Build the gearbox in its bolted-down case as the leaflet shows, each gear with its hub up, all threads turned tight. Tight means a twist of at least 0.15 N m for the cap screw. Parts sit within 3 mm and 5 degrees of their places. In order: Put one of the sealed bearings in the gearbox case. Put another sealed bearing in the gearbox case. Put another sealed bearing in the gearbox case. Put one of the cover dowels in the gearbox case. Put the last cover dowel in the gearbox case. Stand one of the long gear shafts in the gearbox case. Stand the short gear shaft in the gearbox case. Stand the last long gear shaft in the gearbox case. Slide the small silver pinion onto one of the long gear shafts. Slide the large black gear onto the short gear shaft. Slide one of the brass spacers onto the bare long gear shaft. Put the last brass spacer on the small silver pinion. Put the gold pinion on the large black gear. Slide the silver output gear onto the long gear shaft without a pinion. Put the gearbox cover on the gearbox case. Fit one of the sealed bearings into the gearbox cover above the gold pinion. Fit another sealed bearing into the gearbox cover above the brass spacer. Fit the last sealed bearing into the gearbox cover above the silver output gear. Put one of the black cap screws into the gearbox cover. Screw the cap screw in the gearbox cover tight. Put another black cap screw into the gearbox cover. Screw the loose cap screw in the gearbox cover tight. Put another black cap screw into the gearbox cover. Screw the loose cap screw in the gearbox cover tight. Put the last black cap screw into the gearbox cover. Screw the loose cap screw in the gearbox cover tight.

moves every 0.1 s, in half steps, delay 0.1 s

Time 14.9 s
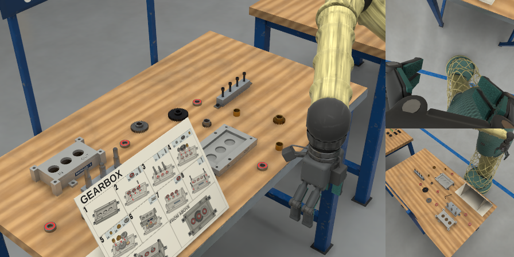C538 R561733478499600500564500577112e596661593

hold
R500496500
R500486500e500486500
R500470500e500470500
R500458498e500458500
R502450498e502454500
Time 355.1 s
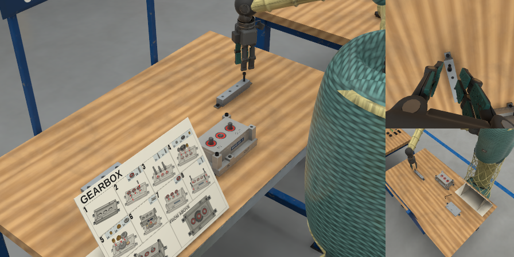C538 R541786721499600501535501406040e649691681

R500498500
R500502500500500500479
R500516498
R500530498
R500534500
R500532500
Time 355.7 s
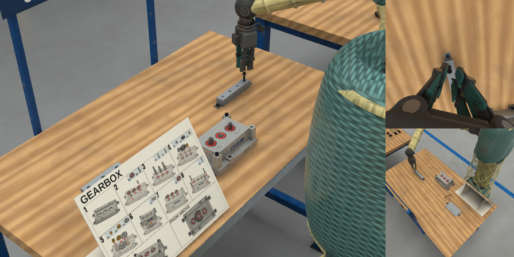C538 R541790722499600500535501406019e647692681

R500522498
R500512498
hold
R500500498
R500498498500500498481
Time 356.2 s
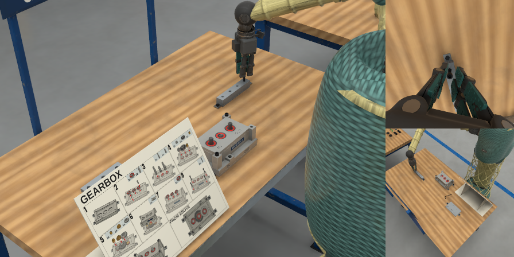C538 R541795722499600500535501406019e646693681

hold
hold
R500500498
hold
hold
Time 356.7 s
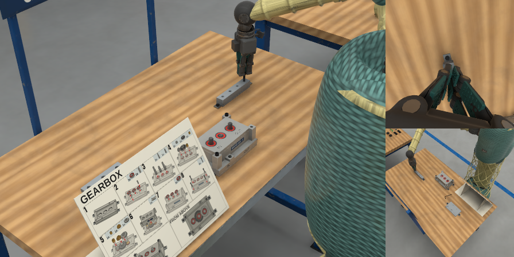C538 R541795722500600500535500406004e646693681

R500484498
R500466498
R500456498
R498456496
R497458492500496500500
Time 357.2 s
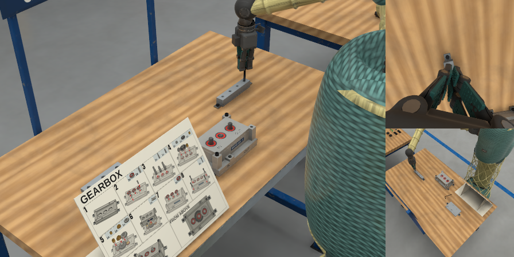C538 R542787722500600501535501406004e648691681

R496462481500486500500
R497470457500464500500
R498480433500444500500
R499484421500430500500
R498482415498424500500
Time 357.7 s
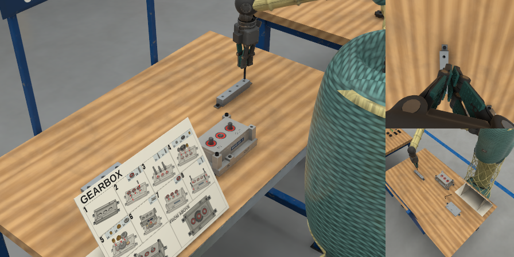C538 R541780709499600501568501427004e654690679

R496482413498422500500
R496482413498422500500
R496482413498422498500
R496484413500424498500e508506499
R496486413500422500500e504504498
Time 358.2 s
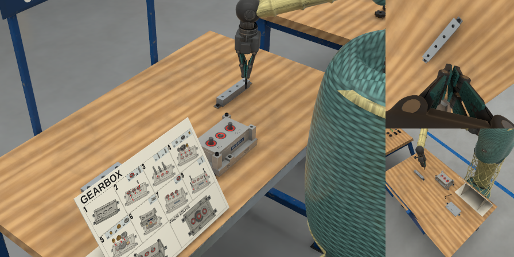C538 R540775686500600501600500491004e657690678

R498488411498422500500e498500500
R496488413498422500500
R496494411498424498500
R496496411498424500500
R496498411498422500500
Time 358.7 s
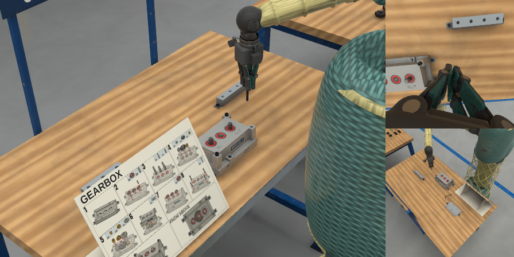C538 R539773662500600501580500560004e655689679

R498502413500422500500
R498506415500424500500
R497508419498430500500
R496508429498438500500e471498507
R496506445500452500500e473504505
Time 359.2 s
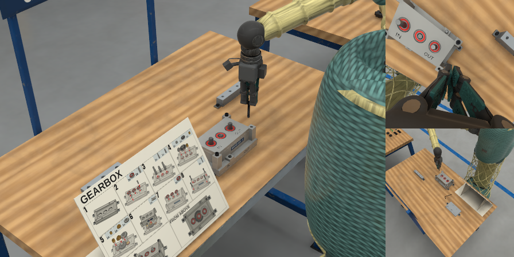C538 R539775640500600501524499597004e648687680

R498504462500466500500e481500504
R500502480498482500500
hold
R500500498500500500500
R500500500
hold
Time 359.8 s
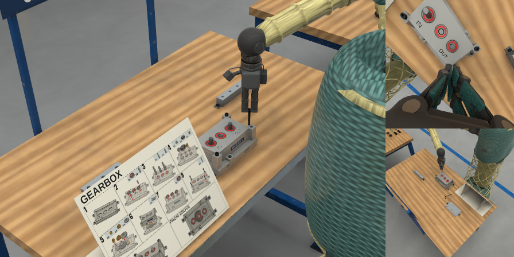C538 R539776635500600501509499600004e645687681

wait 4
R502500498
R506502499
R508502499
R508504499
R506506499
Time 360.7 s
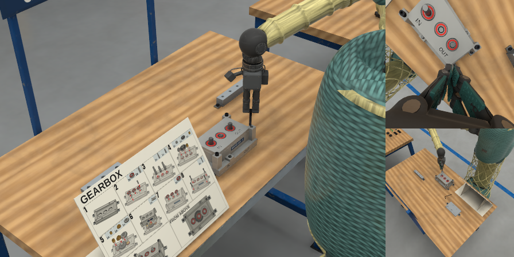C538 R540777635500600501509499600004e647688681

R504506498
R502506498
R500508498
R500508500
R500508500
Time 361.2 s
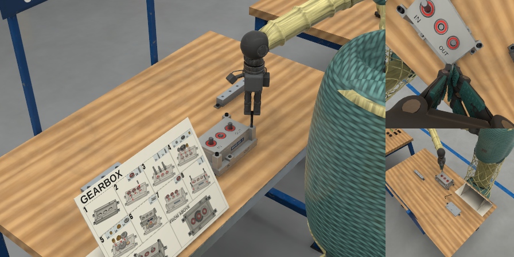C538 R541779635500600501509499600004e647688681

R500508500
R498510498
R498510498
R500510498
R500510498
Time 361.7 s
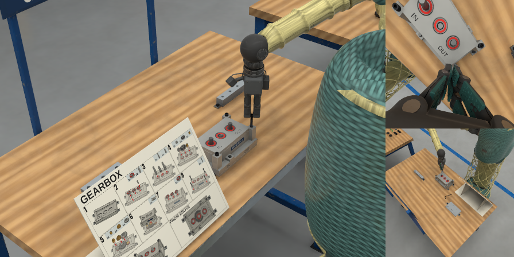C538 R541782635500600501509499600004e646689681

R500510498
R500510500
R500510500
R500508498
R500508498
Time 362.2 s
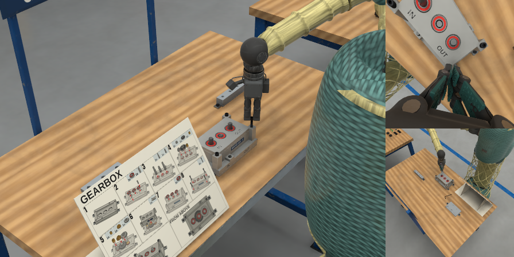C538 R541784635500600501509499600004e646689681

R498510498
R498510498
R500510498
R500510500
R500510500
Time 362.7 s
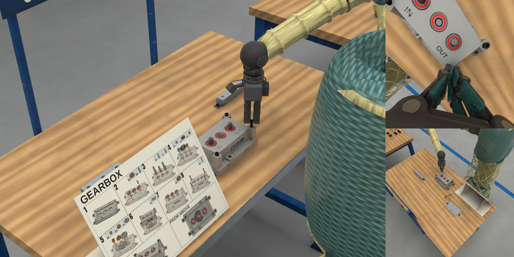C538 R541787635500600501509499600004e645690681

R500510498
R500510498
R500510500
R500506500
R500504500
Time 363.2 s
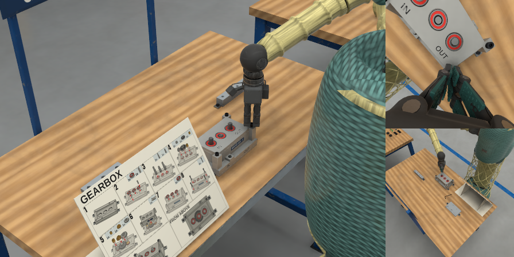C538 R541790635500600500509500600004e644690681

hold
hold
R500502502500528500500
R500502502500556500500
R500502502500578500500e504512498
R500502502500594500500
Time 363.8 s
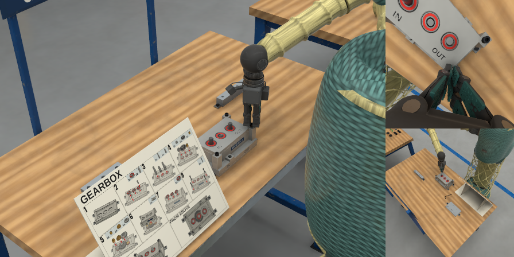C538 R541790635500600500535500594004e644691681

R500502502500600500500
R498502500502602500500
R498502500502602500500
R498502502500602500500e504512500
R500502502500602500500
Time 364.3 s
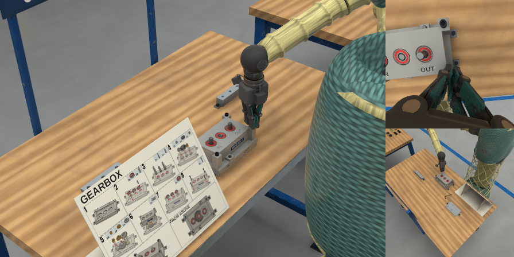C538 R541790635500600501593500537003e644692681

R500502502500602500500
R500502502500602500500
R500502502500602500500
R500502502500602500500
R498502502500604500500e504512500
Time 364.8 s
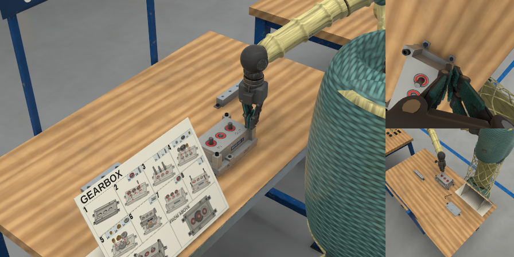C538 R541790635500600500584500446003e645693681

R498502502500602500500
R500502502500602500500
R500502502500602500500
R500502502500602500500
R500502502502602500500e500508500
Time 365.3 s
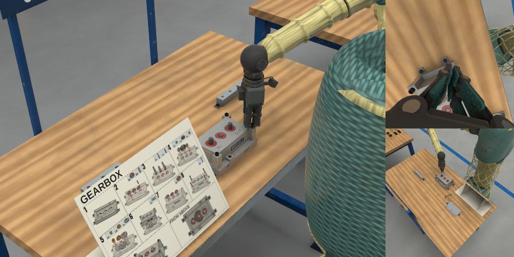C538 R541790635500600500496500400003e646695681

R498502502502604500500
R498502502500604500500
R500502502500602500500
R500502502500602500500e502508500
R500502502500602500500
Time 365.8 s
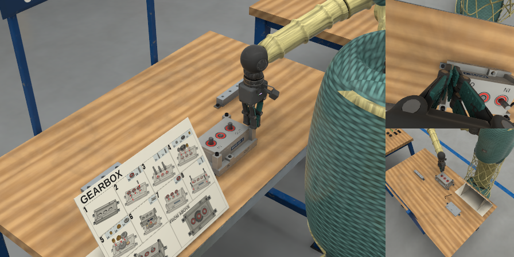C538 R541790635500600500417500445003e646696681

R500502502500602500500
R498502502500602500500
R498502502500602500500
R498502502500592500500
R500502502500576500511
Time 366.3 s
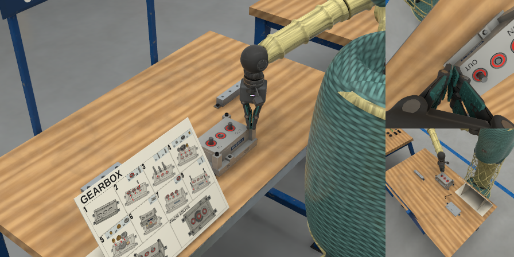C538 R541790635499600500406499534003e646697681

R500502502500548500500
R500502500500520500500
Re500512500
hold
hold
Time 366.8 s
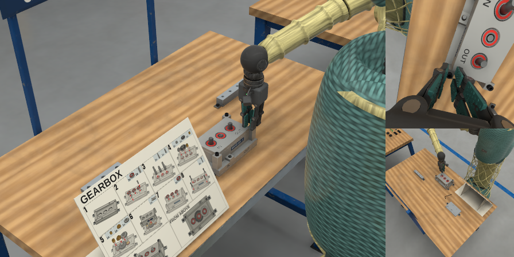C538 R541791635499600500420499560017e647698681

hold
R500498500500474500500e502504498
R500496500500446500500
R500496498500424500500
R498498498500408500500
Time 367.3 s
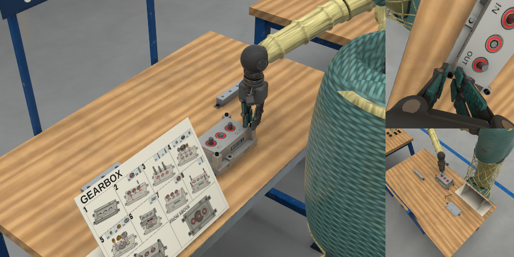C538 R541790636499600500407499537017e647697681

R498500498500402500500
R500500500500400500500e498500500
R500498500502400500500
R500498498500400500500
R500500498500400500500
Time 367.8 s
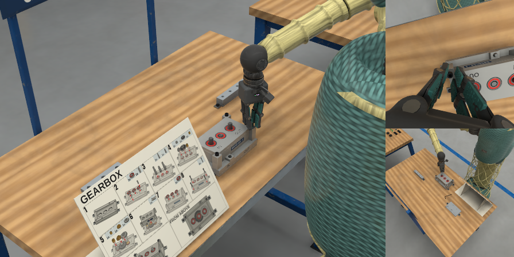C538 R541790635500600501415500448017e646696681

R500500498500400500500e500500502
R500500498500398500500
R500500500500398500500
R498500500500400500500
R498498498500400500500e502498502
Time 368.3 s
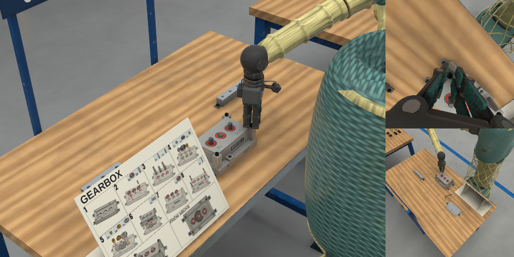C538 R541790635500600501493501400017e645695681

R498498498500400500500
R500500500500400500500
R500500500500400500500
R500498500500400500500e504498500
R500500498500400500500
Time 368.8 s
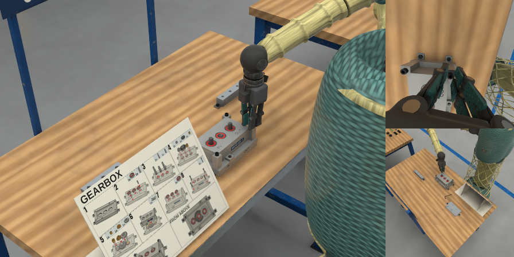C538 R541790635500600501570501428017e645694681

R500500498500400500500
R498498498500400500500
R498498498500400500500e496500500
R500500498500400500500
R502500500500400500500
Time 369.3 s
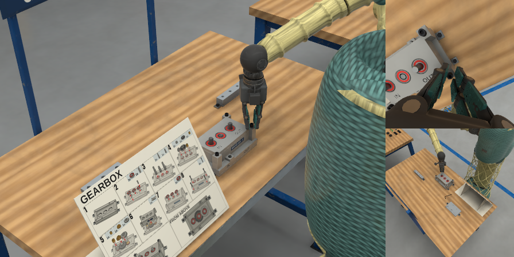C538 R541790635500600501599500514017e645693681

R500500500500400500500
R498498498500398500500
R498498498500398500500e496500500
R500498500500400500500
R500500500500410500500
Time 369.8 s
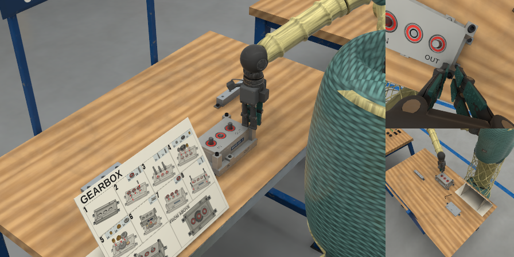C538 R541790635500600500546500589017e644692681

R500500498502426500483
R498500498502452500500
R500500498500480500500
hold
hold
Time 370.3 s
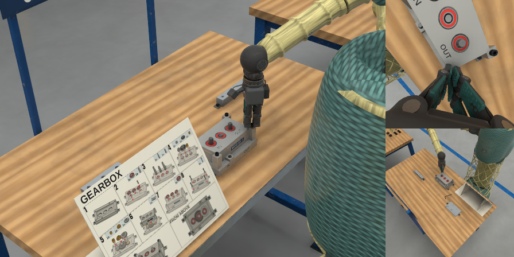C538 R541790635500600501491499600004e643690681

hold
R500498502500526500500
R500498502500554500500
R500498500502578500500e504506500
R498498500502594500500
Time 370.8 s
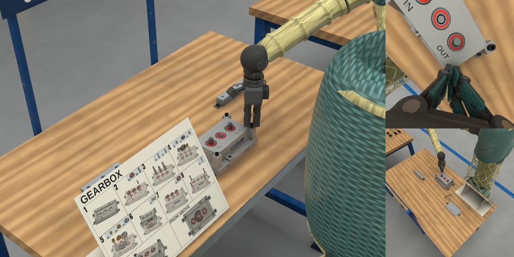C538 R541790635500600500510500600004e644691681

R498498502500602500500
R498498502500602500500e506508501
R500498502500602500500
R500498502500604500500
R500498502500604500500
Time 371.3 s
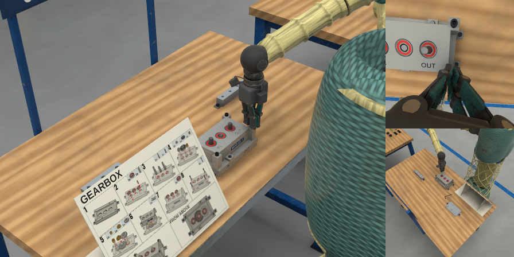C538 R541790635500600500589500546003e645692681

R498498502500602500500e500508498
R498498502500602500500
R498498502500602500500
R500498502502602500500
R500498502502604500500e504506500
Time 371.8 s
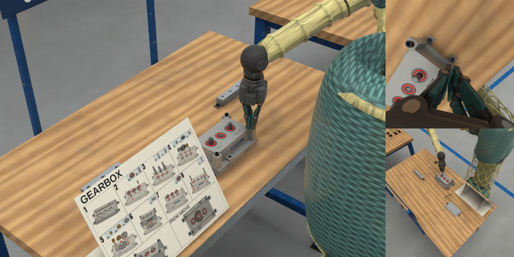C538 R541790635500600500589500455003e645693681

R500498502500604500500
R500498502500602500500
R498498502500602500500e504510500
R498498502500602500500
R500498502502602500500
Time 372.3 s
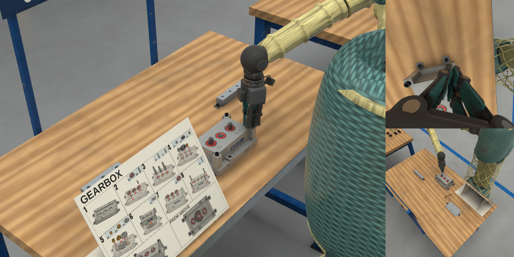C538 R541790635500600500516500401003e646696681

R500498502502604498500
R498498502500604500500
R498498502500602500500e504506500
R500498502500602500500
R500498502502602500500
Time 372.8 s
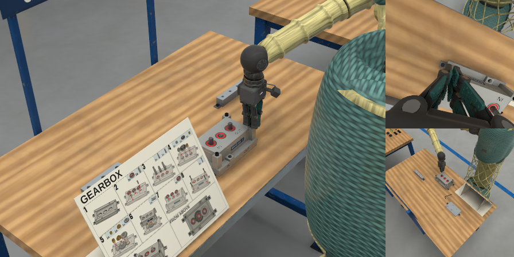C538 R541790635500600500436500423003e646696681

R500498502502604500500
R498498502500604500500
R498498502500602500500
R498498502500602500500
R498498502500592500500
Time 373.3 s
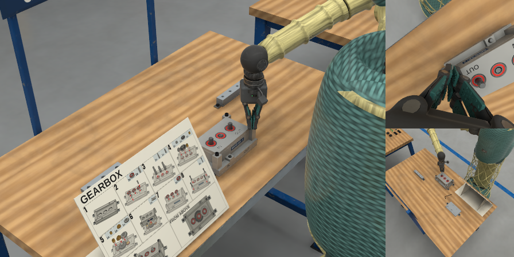C538 R541790635499600500400499507003e646696681

R500498502500576500511
R500498502502550500500
R500500500500522498500
R498500498500506500500
hold
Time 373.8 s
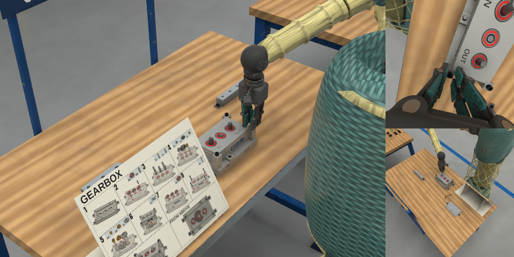C538 R541790635500600500420500560017e646697681

Re504516500
hold
Re504510498
hold
hold
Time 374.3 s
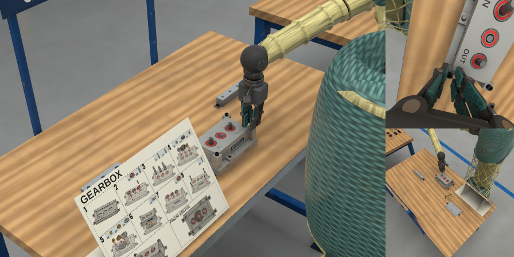C538 R541791635499600501420499560017e647698681

R500498498500496500500
R500500498500474500500
R500500498500450500500
R498500500500426500500
R498498500500408500500
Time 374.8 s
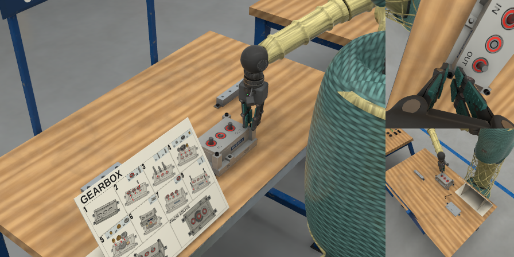C538 R541791635499600500410499544017e647698681

R500498498500400500500
R500500498502400500500
R500500498502400500500
R500498498500400500500e500504500
R500498500500400500500
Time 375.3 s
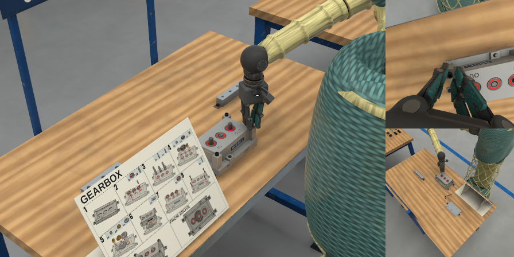C538 R541790635499600501415500448017e646696681

R500500500500400500500
R500500500500400500500
R500500498500400500500e500500502
R498498498500400500500
R500500498500400500500
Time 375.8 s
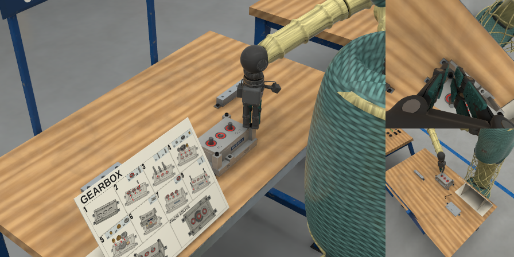C538 R541790635500600500492500400017e646695681

R500500500500398500500
R500498500500398500500
R498498500500400500500e496502500
R500500498500400500500
R500500498500400500500
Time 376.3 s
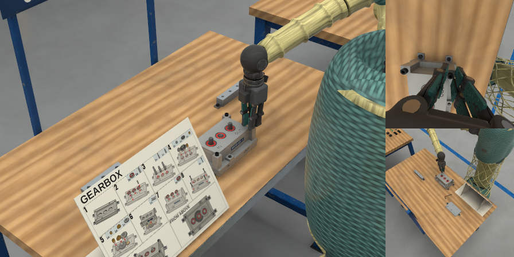C538 R541790635500600500576500435017e645694681

R500498498500400500500
R498498498500400500500
R500500498500400500500
R500500500502400500500e498502500
R500500500500400500500
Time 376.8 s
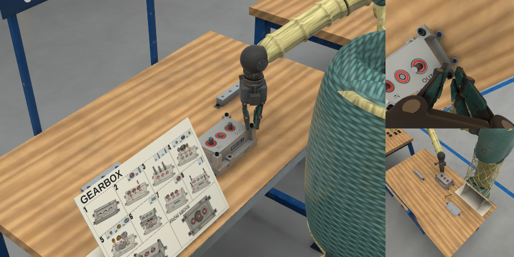C538 R541790635500600500599500514017e644692681

R500500498500400500500
R498498498500400500500
R498498498500398500500
R498498500500400500500e498500500
R500500500500410500500
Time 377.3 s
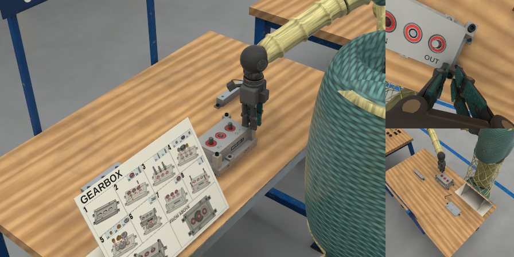C538 R541790635500600500546500589017e644691681

R502500498500426500483
R500498500500452500500
R500500498500480500500
hold
hold
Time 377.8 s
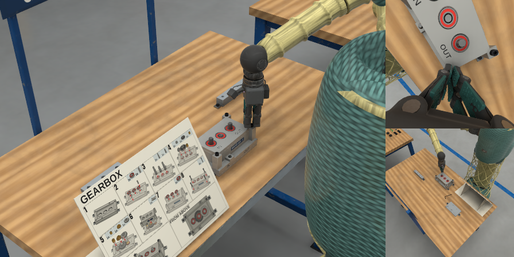C538 R541790635500600500491500600004e644691681

hold
R500500500502526500500
R500500500502554500500
R500500502500578500500
R500500502500592500500e504506500
